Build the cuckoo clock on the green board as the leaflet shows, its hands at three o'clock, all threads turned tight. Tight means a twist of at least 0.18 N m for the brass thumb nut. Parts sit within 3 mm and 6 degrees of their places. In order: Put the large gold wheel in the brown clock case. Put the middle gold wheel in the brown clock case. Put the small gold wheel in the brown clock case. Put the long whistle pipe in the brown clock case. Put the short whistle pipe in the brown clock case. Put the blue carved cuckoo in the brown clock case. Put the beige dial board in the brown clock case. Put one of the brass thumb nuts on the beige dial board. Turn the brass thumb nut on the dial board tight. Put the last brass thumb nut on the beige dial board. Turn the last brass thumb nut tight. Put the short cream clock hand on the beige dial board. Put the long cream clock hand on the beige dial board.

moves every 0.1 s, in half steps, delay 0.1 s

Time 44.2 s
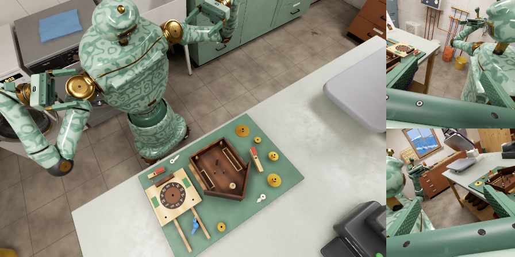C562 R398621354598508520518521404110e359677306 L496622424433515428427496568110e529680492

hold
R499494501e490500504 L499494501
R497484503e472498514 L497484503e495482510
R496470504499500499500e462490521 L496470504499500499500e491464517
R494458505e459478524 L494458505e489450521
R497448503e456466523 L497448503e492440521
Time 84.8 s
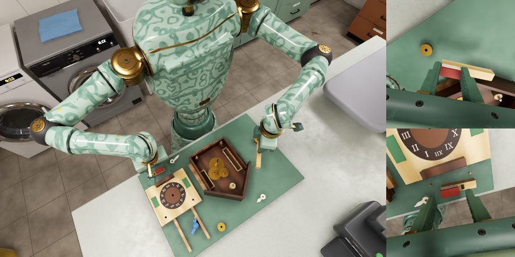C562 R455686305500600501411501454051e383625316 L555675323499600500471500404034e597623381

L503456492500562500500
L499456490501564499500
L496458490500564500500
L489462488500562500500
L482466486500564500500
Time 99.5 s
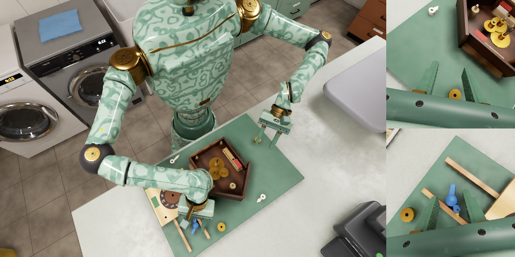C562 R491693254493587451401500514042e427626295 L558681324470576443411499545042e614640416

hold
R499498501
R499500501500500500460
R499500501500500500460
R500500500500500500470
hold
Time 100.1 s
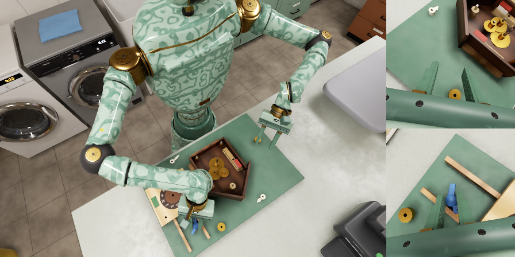C562 R491693254493587451401500514020e427626295 L558681324470576443411499546042e614640416

hold
hold
R500486500500498500500
R501472501500494500500
R504456504500476500500
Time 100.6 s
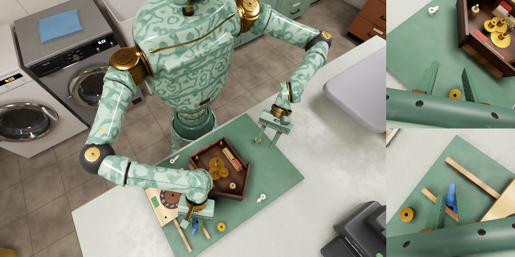C562 R491691254494587451401500512020e426625295 L558681324470576443411499546042e614640416

R508446509500456500500
R516446515499444499500
R524452524500440500500
R533458530500436500500
R535466533500436500500
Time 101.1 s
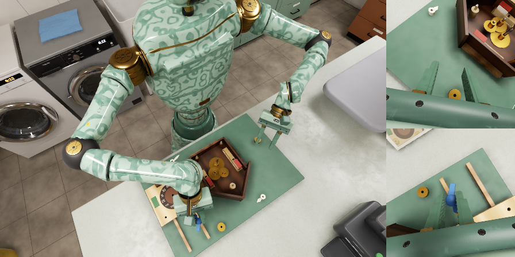C562 R496678259518587454407499464019e416620297 L558681324470576443411499546042e614640416

R537474534500436500500
R537480537500436500500e487490504
R537486537501436499500e494492503
R538490539501436499500
R538492539500438500500
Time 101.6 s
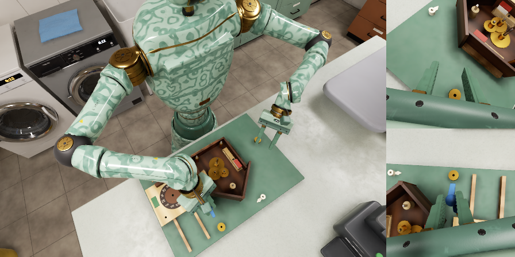C562 R506673268540587472443499418019e413618298 L558681324470576443411499545042e614640416

R538494539500436500500
R538496539500436500500
R538498539501436499500
R539498540501438499500
R539500540500436500500
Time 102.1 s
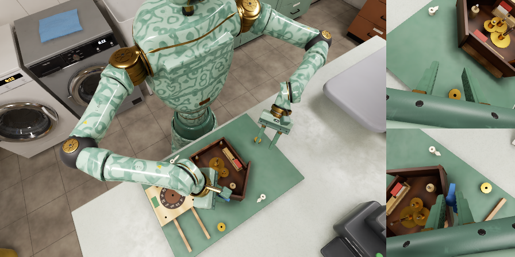C562 R517672279550587499499500400019e419619296 L558681324470576443411499545042e614640416

R539506543500436500500
R539512543500436500500
R534522537499442499500
R526528528499450499500
R515528519500464500500
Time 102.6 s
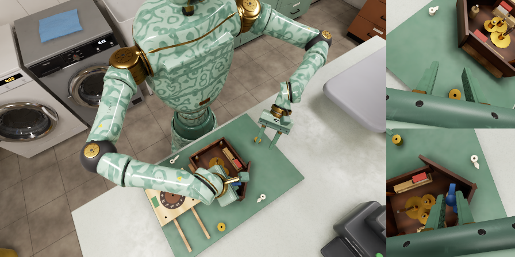C562 R526677289543587525551500414019e433622294 L558681324470576443411499545042e614640416

R505522509500476500500
R500514503500488500500
hold
hold
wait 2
R500498500493500504500
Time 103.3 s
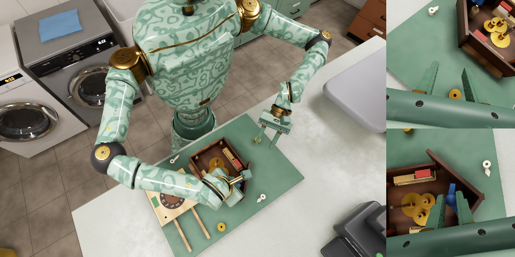C562 R527680290540587530560500420019e436623294 L558681324470576443411499545042e614640416

R499498501485500508500
R500498503483500511500
R500500503484500509500
R501500501490500507500
R500498500
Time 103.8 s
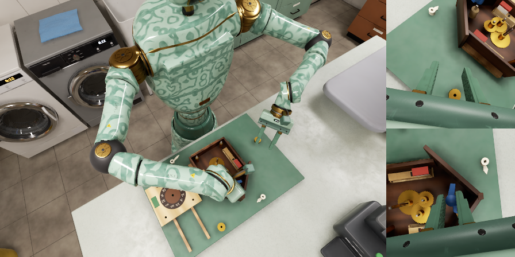C562 R527680290534592519560495420019e438619294 L558681324470576443411499545042e614640416

hold
hold
R499504501504500502500
R500508503508500503500
R500512503508500503500
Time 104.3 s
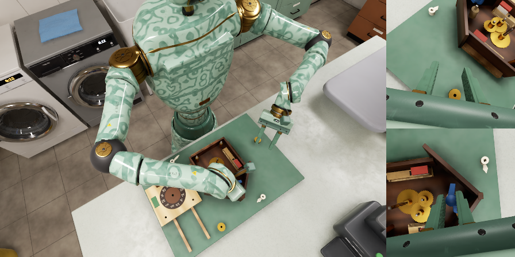C562 R527680290532592521560497420019e439620294 L558681324470576443411499545042e614640416

R499512501506500503500
R499512501503500503500
R500510500
R500506500
hold
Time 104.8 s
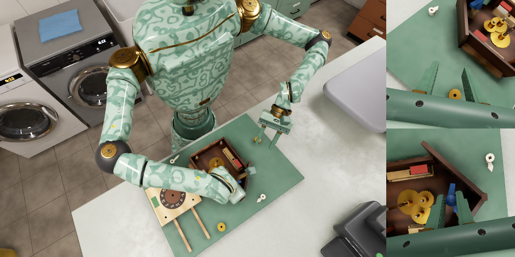C562 R527684290530592524560501420019e441621294 L558681324470576443411499545042e614640416

hold
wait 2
R499500501497500500500
R499502501493500501500
R500504500490500501500
R500506500490500501500
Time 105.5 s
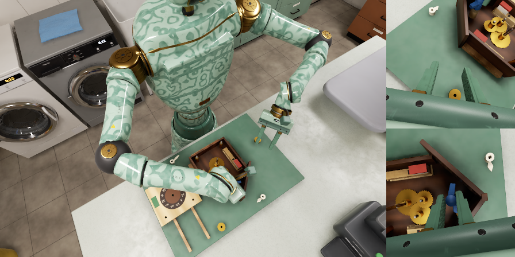C562 R527684290530593521560498420019e440621294 L558681324470576443411499545042e614640416

R500508500
R500510500497500500500
R500508500
hold
hold
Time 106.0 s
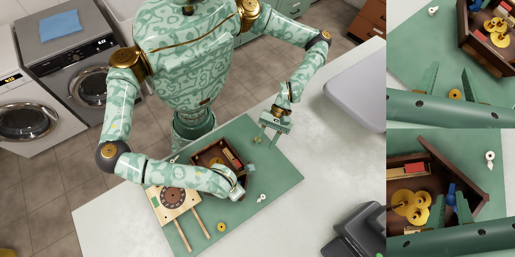C562 R527686290530594517560496420019e440621294 L558681324470576443411499546042e614640416

R500504500500500500510
hold
hold
hold
R499490501
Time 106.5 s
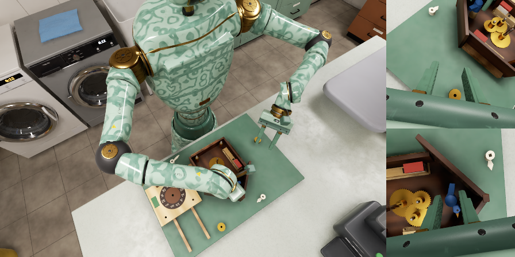C562 R527686290530594517560496420029e441621294 L558681324470576443411499545042e614640416

R499476501
R493466501500512500500
R483462502501532499500
R467466503501548499500e448478502
R453474505503560500500
